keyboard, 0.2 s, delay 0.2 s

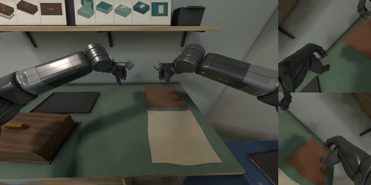R 138 255 463, 1 97 25, -18 -24 95, 32, tips 15 23 124, 24 71 125, 7 71 125, -10 40 66, -21 39 59. L -99 252 467, 0 97 25, -22 25 -94, 33, tips 15 -23 124, 23 -71 125, 7 -71 125, -10 -40 66, -21 -39 59. Base. Head 0 26. Camera 412, 0 59 81, 100 0 0

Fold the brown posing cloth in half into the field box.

R> x1 B -1 -23 -0.1
